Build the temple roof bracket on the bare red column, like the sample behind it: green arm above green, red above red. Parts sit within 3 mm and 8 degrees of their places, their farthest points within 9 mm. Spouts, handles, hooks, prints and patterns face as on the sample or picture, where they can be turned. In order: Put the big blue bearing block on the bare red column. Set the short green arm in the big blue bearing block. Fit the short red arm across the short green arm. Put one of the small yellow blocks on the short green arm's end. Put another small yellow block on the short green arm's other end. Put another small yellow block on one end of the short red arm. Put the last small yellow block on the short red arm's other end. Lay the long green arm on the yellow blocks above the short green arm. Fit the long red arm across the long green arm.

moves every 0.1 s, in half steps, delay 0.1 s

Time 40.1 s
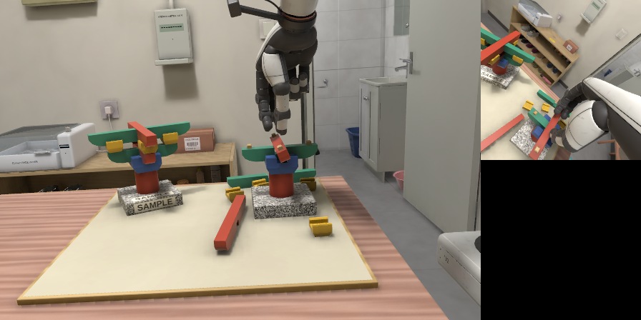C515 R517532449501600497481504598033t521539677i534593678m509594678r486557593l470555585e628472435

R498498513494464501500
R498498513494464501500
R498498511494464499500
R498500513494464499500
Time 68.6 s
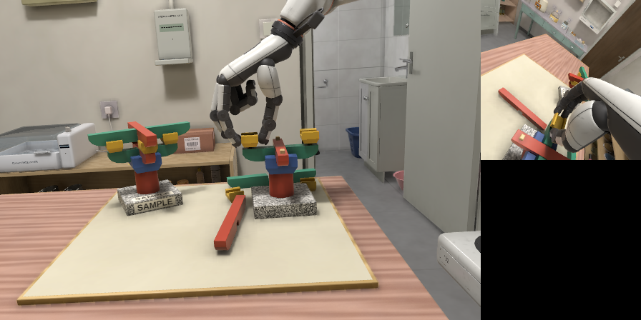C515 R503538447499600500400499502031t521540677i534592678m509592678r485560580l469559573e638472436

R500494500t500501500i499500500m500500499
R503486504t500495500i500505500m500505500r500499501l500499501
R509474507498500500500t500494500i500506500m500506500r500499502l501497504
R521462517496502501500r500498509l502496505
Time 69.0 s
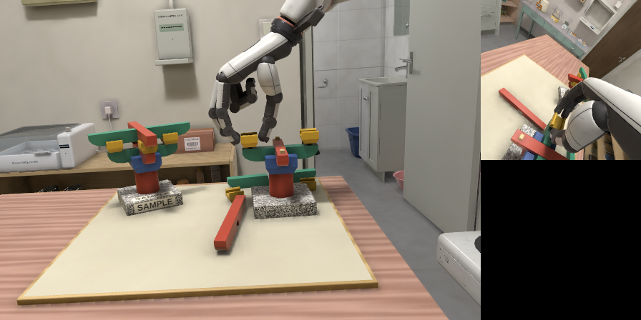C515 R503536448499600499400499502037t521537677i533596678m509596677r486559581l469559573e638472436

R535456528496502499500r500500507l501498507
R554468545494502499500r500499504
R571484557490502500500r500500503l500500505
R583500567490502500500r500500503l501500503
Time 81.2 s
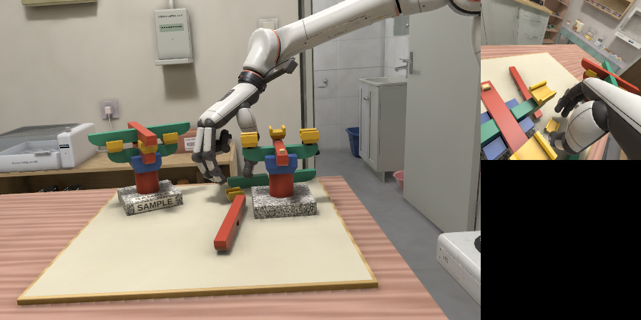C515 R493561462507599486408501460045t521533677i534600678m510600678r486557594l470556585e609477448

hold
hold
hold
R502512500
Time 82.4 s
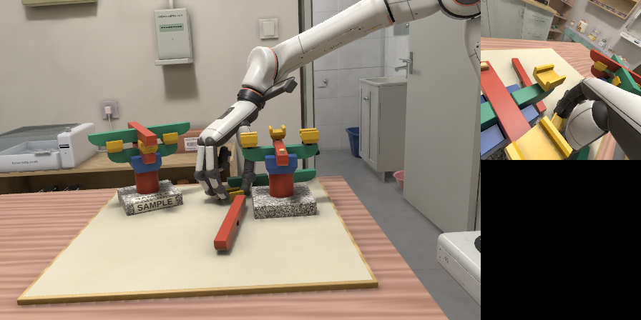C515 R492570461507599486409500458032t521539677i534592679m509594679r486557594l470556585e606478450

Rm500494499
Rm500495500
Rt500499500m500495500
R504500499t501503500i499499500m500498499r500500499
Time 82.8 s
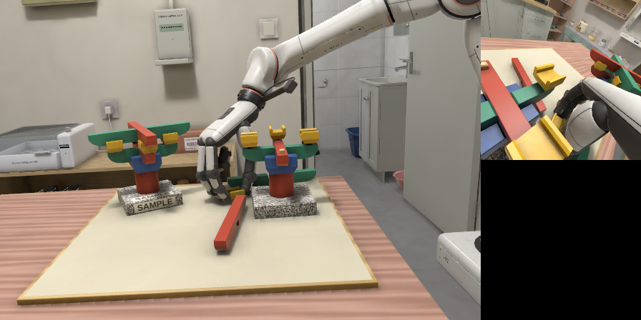C515 R492570461507599486409500458031t521538676i534591678m509589678r486557594l470556585e606478450

R504490499t501508499i499497500m499497498r500500496l500500497
R504474499t501513498i499495499m499495498l500500496
R502444502r500500496l501500496
R500422500t500508499r500500496l501501496
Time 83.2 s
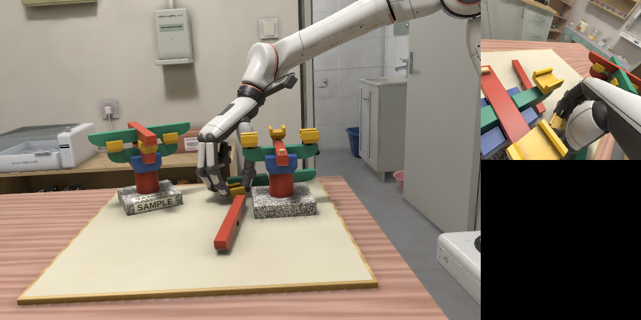C515 R493566461507599486409501458028t521540676i533591678m509589678r486557591l470556581e607478449

R500410500t500508498r500500496
R502408500500500500500r500501496l500501497
R504408497500504500500r500501496l500501497
R505406495500510500500t500510498r500501496l500501497
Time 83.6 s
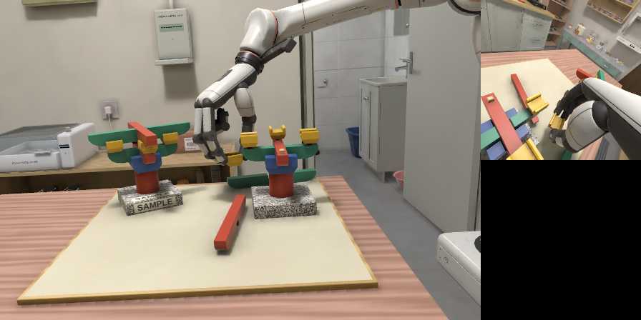C515 R493547462507599486409500459028t521539676i533590678m509588678r486557585l470557577e610476448

R509412490498516500500t501511498i499495499m500494498r499501496l500501497
R512420488498524500500t501512497l500501497
R516440485500532500500r499502498l500501498
R517464481500536500500i500494498
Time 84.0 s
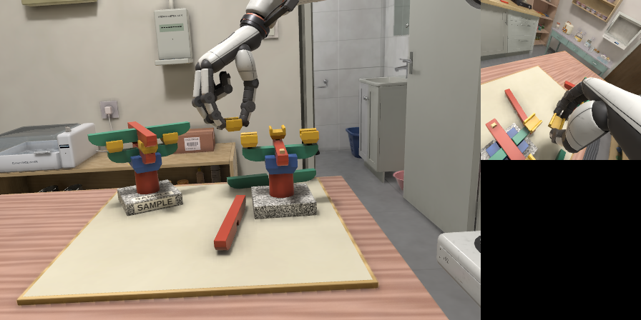C515 R494529459504599485404500473028t521540676i533590678m509588678r486558581l469559573e616474445

R519484479500538500500r500502499
R519494481500538500500
R519498481500536500500
R519498481500536500500
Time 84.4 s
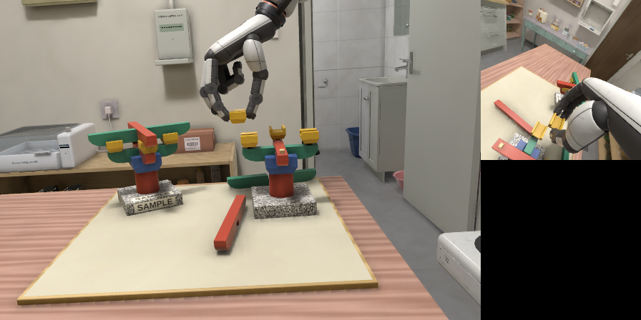C515 R498526455500599484400500502028t521540676i534590678m509588678r486560580l469559572e627472439

R519498481502538500500
R519498481502538500500
R519498481500538500500
R517498481500538500500
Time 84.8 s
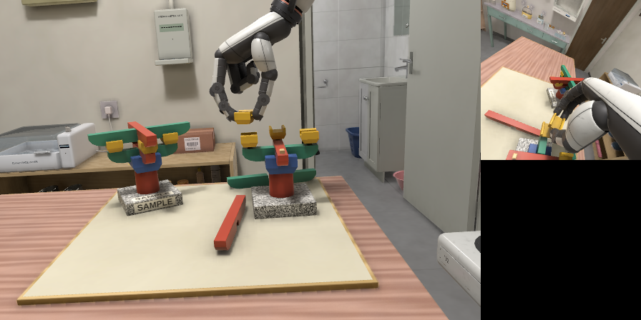C515 R501526451495599485405500530028t521540676i534590678m509588678r486560580l469559572e637472436

R517498479500538500500
R519498479500536498500
R519500481500536498500
R519500481500538498500
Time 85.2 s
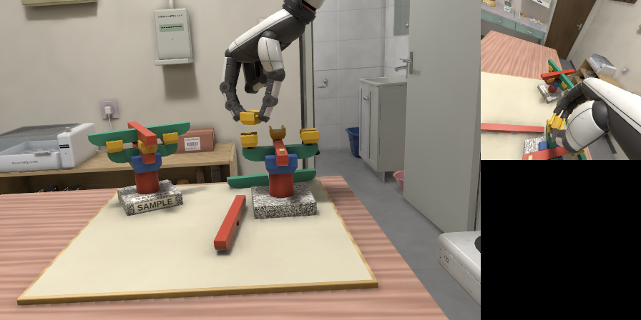C515 R505526447490599487417499556028t521540676i534590678m509588678r486560580l469559572e643472436

R519500481500538498500
R517500481502538498500
R517502481501538496500
R519502481499536496500
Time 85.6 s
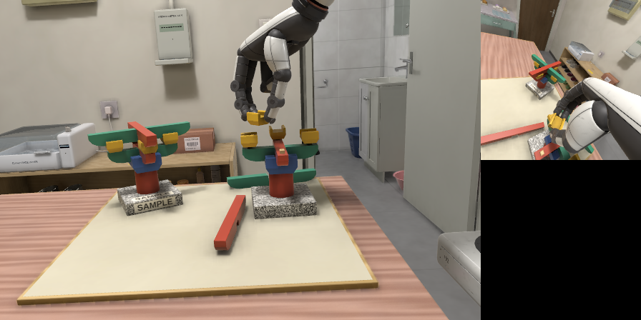C515 R508526443486599490437498578028t521540676i534590678m509588678r486560580l469559572e645472437

R519502479500538498500
R519500479500538498500
R519502479499538496500
R519504481499538496500
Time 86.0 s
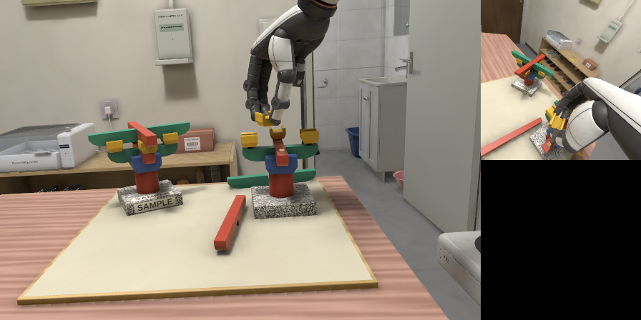C515 R512526439483598495462499593028t521540676i534590678m509588678r486560580l469559572e641472437

R517506481499538496500
R517514481499536496500
R515528483499534496500
R516540485497530496500
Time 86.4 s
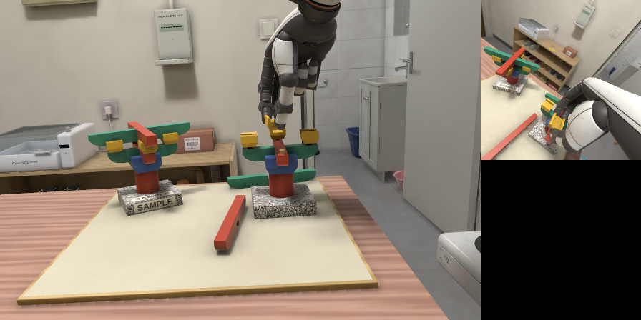C515 R516527435482598499489499599028t521540676i534590678m509588678r486560580l469559572e634472436

R512538490497520496500
R509528492500512498500
R504514497500506498500
Rt500508498i499497499m500495498r499501499
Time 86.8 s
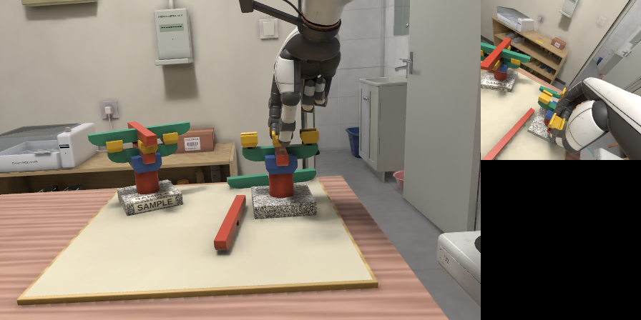C515 R518534433483599502503499600028t521540676i534590678m509588678r486560580l469559572e629472434

hold
hold
hold
R503500504500494500500
R503502506500490500500
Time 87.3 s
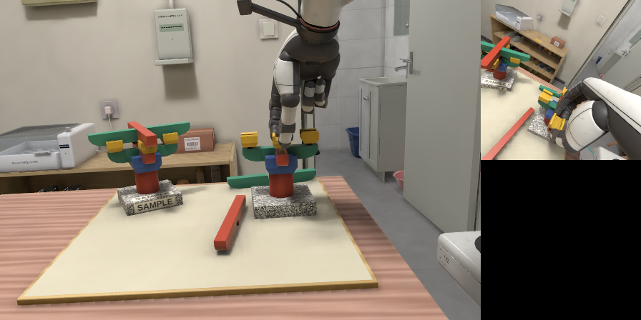C515 R518535433484599501503499600028t521539676i533590677m509588678r485561580l469559572e629472434

R503502506500492502500
R500502502500494502500
R502504502
R500506502
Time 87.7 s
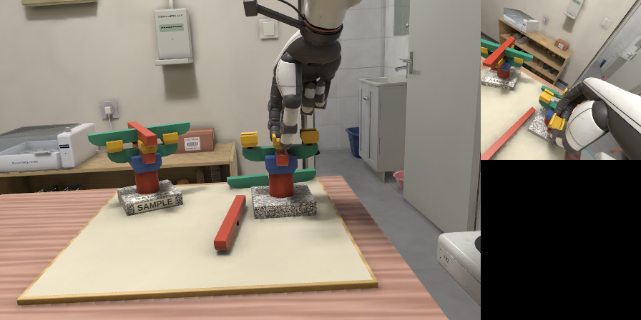C515 R518535433483599500497499600028t521539676i533590677m509588678r485561580l469559572e631472435

R500506502
R502504500
R502502502
hold
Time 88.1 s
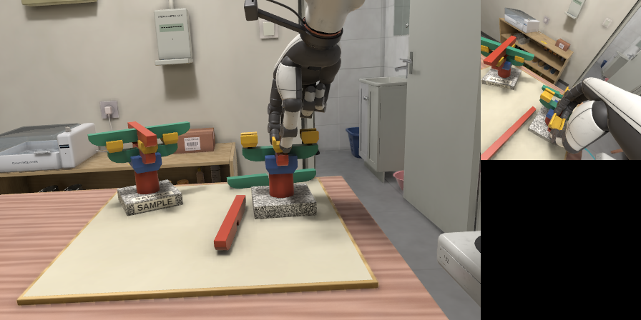C515 R518537433483599500497499600028t521539676i533590677m509588678r485561580l469559572e631472435

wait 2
Rt500504499i500498500m500498499
R500500500500502500500t500501500i500499500m500499500
Rt500499500i500501500m500501500
R502500502500500500500t500499500i500502500m500502500
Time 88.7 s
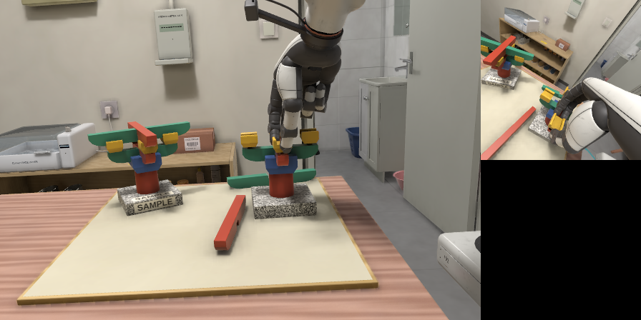C515 R518537433483599500498499600029t521538676i534590678m509589678r485561580l469559572e631472435

R502498502t500498500i500503500m500503500
R502494502t500497500i500503500m500503500
R501486504t500496500i500505500m500508500r500497504l501498503
R502474510500498500500t501499500r501495505l501496505
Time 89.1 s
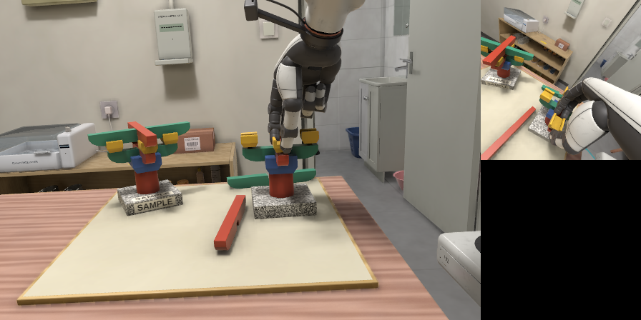C515 R518537433483599501498499600035t520536676i534593678m509592678r485561580l469559572e631472435

R502462526500498498500i500503500r500498508l501498507
R504456546499498496500r500500505l501499505
R506468572501496494500r500499504
R509484590501496492500t500503500i500498500m500496499r500500506l501499505
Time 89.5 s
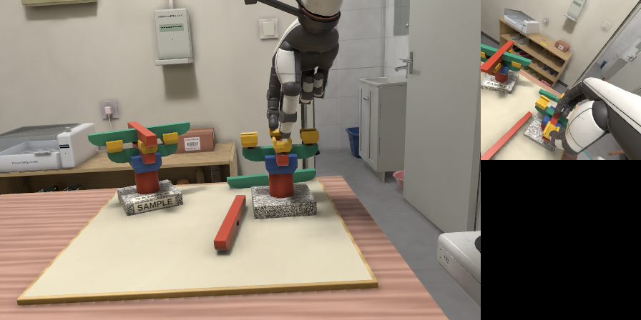C515 R518530439485599500496499600042t521535676i534597678m509598678r486557588l469556580e633472435

R511496600501496492500t500505500i500496500m500495499
R510498606503494491500m500496500
R512500605503494491500i500499500m499499500
R511506602503496491500i500499500m500499500
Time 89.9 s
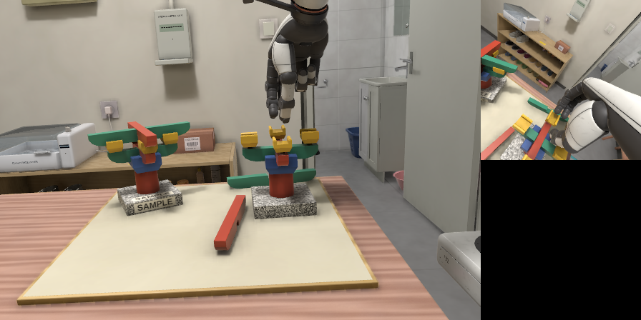C515 R520528460492600499492500600033t521539676i534594678m509594678r486557593l470555584e636472436

R511520598503496491500t500502500
R508538584503496493500t501507498i500497499m500496499r500500497l500501497
R507558564503498495500t500501500i500500501m500499500r500499500l500501500
R505572542t500498501i500501501m500501501r500500501l500500501
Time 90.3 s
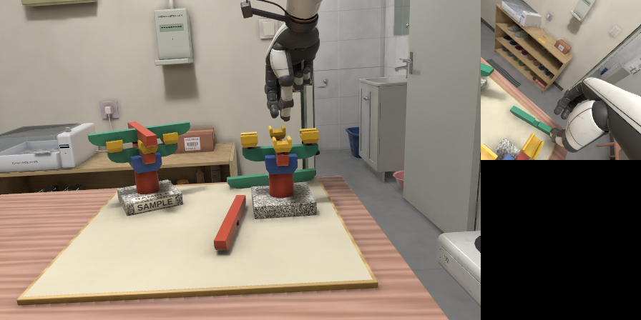C515 R523532480499600499488501599029t522542676i534593677m509592677r486557593l470555584e635472437

R503582520m500502501
R503584506
R502578498502500500500
R502566498
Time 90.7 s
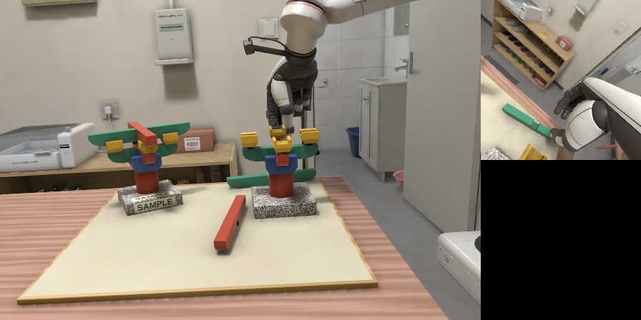C515 R524549486500600500488500599032t522540677i534593678m509593678r486557594l469555585e634472437

R502546498
R502528498
hold
R502502500
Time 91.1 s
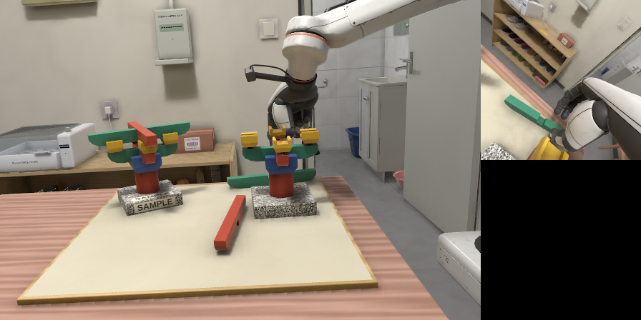C515 R524560486500600500488500599032t522540677i534593678m509593678r486557594l469555585e631472437

hold
hold
R500512502
R500528502
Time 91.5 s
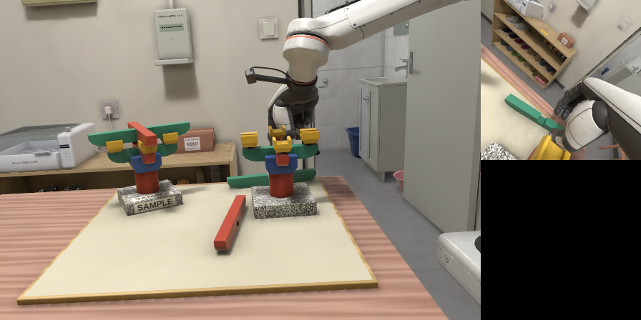C515 R524560486500600501488499599032t522540677i534593678m509593678r486557594l469555585e631472437

R502536502
R502532500t500504500i500496500m500497500
R502522500t500506500i500494500m500495500
R500510500t500506500i500493500m500495500
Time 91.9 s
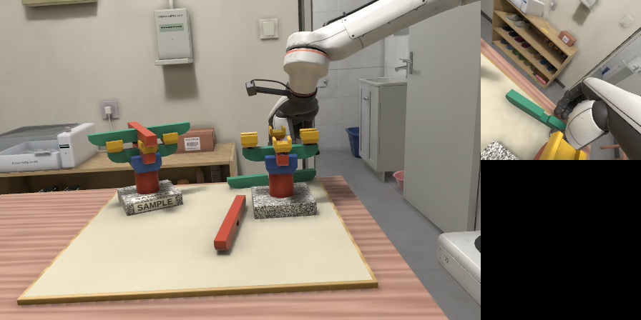C515 R524567486500600500488500599030t522541677i534593678m509592678r486557594l469555585e629472438

Rt500505500i500493500m500494500
Rt500505500i500493500m500494500
Rt499500500i500498500m500494500
Rt500506498i499496498m500497498
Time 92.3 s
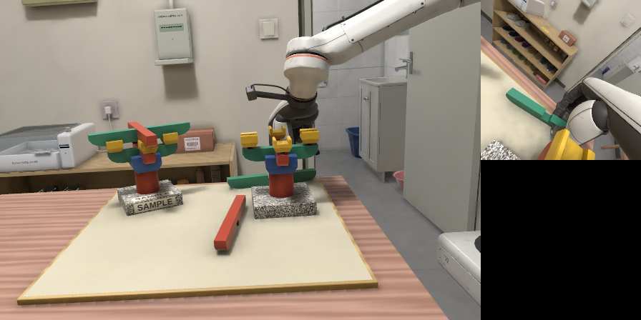C515 R523568486500600501488499599017t522547677i534584679m509585678r486557594l469555585e629472438

Rt501518494i498491496m499494496r500500497l501501497
Rt503529489i498487495m499490494r500500496l501501496
Rt503531489i498485495m499487494r500500496
R502488500t503529489r500500496l501501496
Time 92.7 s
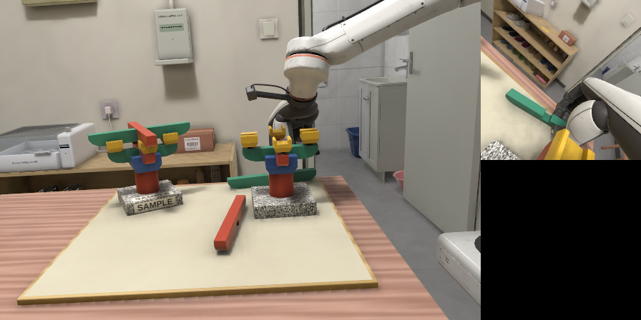C515 R523568486500600501488499599014t521548676i534583678m509584677r486557591l470556582e629472438

R502474500r500500496
R500452502r500501496l501501497
R500432502r500501496l500501497
R500420500
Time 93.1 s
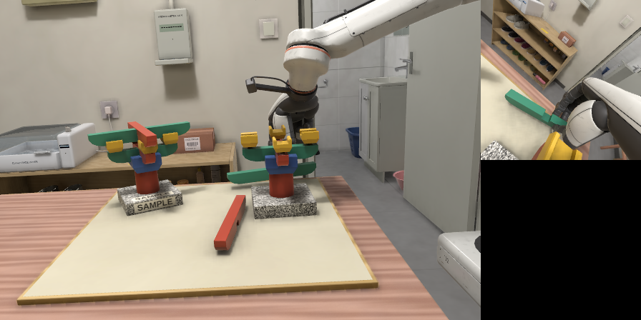C515 R524563486500600501488499599013t521549676i534583678m509584677r486557586l470557578e631472437

R500416500r500501496l500501497
R499414496
R502416487500502500500r499501497l500501497
R503416469500504500500
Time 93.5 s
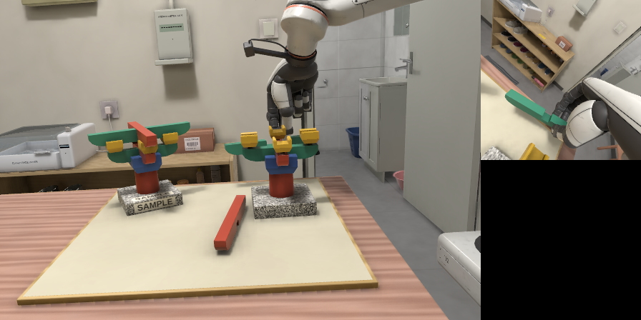C515 R524545486500600500488500599013t521549676i534583678m509584677r486558582l469559574e634472437

R501422449500506500500i496484494r499502498
R502436427500508500500
R505454410500510498500
R505476402500510498500
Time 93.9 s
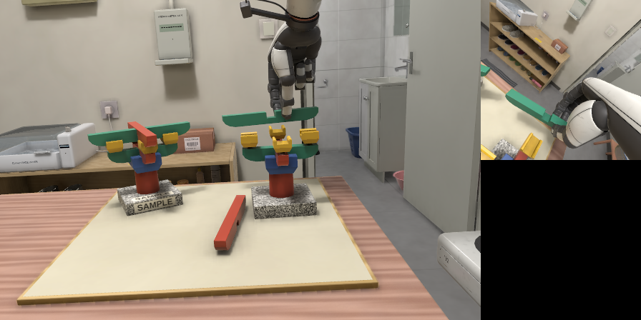C515 R524529475499600501493499600013t521549676i533583678m509584677r485560579l469560572e635472437

R504494404498510498500
R505506414498510498500
R504510428498508498500
R503512449498506498500
